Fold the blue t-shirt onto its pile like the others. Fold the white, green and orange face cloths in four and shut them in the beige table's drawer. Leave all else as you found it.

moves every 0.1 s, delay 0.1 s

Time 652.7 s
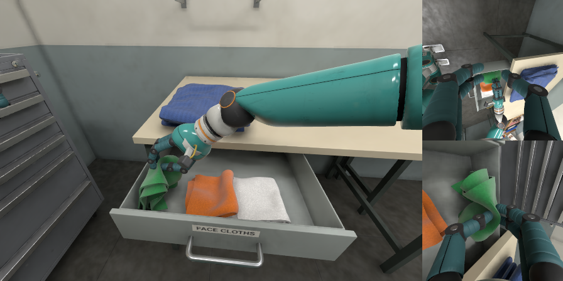C534 R472570328427567508433426507003t500492641i512512646m488512646e561500273 L411526312524592531509466593030t500524646i512477647m488477647e366439234 E506534

R511507499500500501500
R511508498500500501500
R512507499500500501500e509503498
R512507499
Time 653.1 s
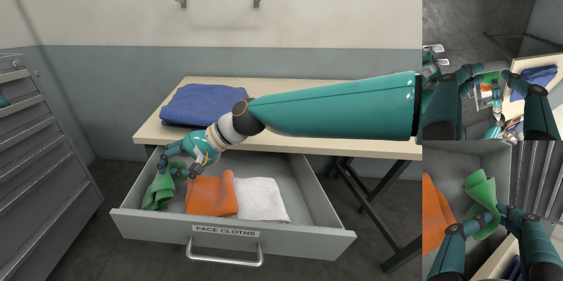C534 R477573328426566508434425507003t500492641i512512646m488512646e565503272 L411526312524592531509466593030t500524646i512477647m488477647e366439234 E506534

R512507498
R512507498
R512506499
R512506499
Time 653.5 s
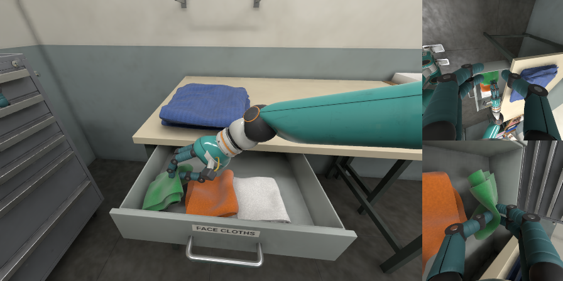C534 R482576327425566508434425507003t500492641i512512646m488512646e568505270 L411526312524592531509466593030t500524646i512477647m488477647e366439234 E506534

R512506499
R512506499
R512506499
R513506499
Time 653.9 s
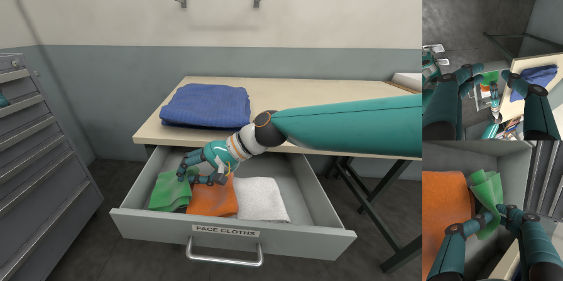C534 R488578327425566508434425507003t500492641i512512646m488512646e572507269 L411526312524592531509466593030t500524646i512477647m488477647e366439234 E506534

R513505499
R513505499
R513505498500500499500
R512504498
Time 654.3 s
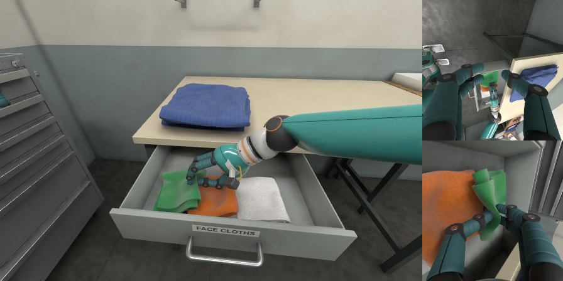C534 R494581326426566508434425507003t500492641i512512646m488512646e575508267 L411526312524592531509466593030t500524646i512477647m488477647e366439234 E506534

R512504499500500499500
R511504499
R509502499500500499500e505496501
R506501499
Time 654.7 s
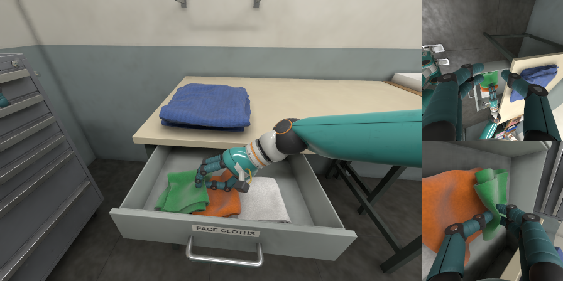C534 R498582325427567508433426507003t500492641i512512646m488512646e578509266 L411526312524592531509466593030t500524646i512477647m488477647e366439234 E506534

R504501500
R502502500
R501500501
hold
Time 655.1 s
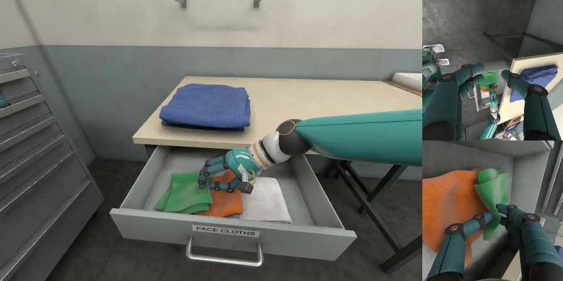C534 R500583325427568508433426507003t500492641i512512646m488512646e579508266 L411526312524592531509466593030t500524646i512477647m488477647e366439234 E506534

hold
R499496500t500518491i500481491m500481491
R497493500t500507497i500491495m500491495
R497494500t500493502i500502499m500503499
R498496500t500489504i500505500m500506500
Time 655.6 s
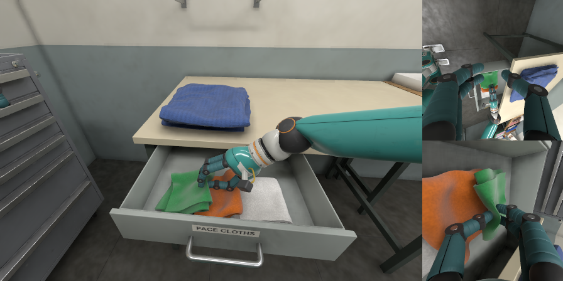C534 R499581325427568508432427507004t500492642i512513646m488512647e580507266 L411526312524592531509466593030t500524646i512477647m488477647e366439234 E506534

R499497500t500484504i500509500m500509500
R499497500t500487503i500508501
R498498500t500491500i500507500m500507500
R498498500t500497500i500504500m500504500
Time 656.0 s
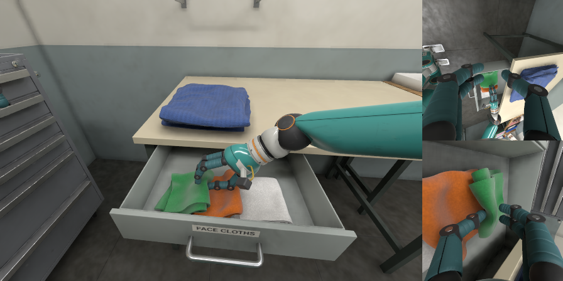C534 R499580325427568508432427507026t500478646i512520646m488520646e580506267 L411526312524592531509466593030t500524646i512477647m488477647e366439234 E506534

R498498500t500497499i500504500m500505500
R498498500t500497500i500505500m500505500
R498498500t500496500i500505500m500505500
R498498500m500503500
